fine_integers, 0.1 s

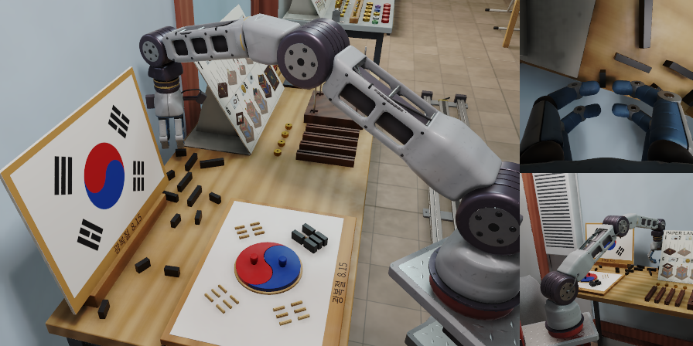R 677 -654 41, 0 1 -100, 38 93 1, 15, tips 18 -16 131, 18 16 130, -18 15 130, -18 -16 130. Base. Camera 1004 362 666, -41 -72 -57, -87 49 0
67741,-65397,4109,-6028,-30793,-179,1535,1842,-1569,13065,1842,1566,13036,-1842,1524,13021,-1842,-1588,13025,0,0,0

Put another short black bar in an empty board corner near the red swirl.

67921,-65949,2668,-6011,-30839,-100,1516,1842,-1526,12994,1842,1593,13050,-1842,1550,13035,-1842,-1612,13038,-13,-21,0
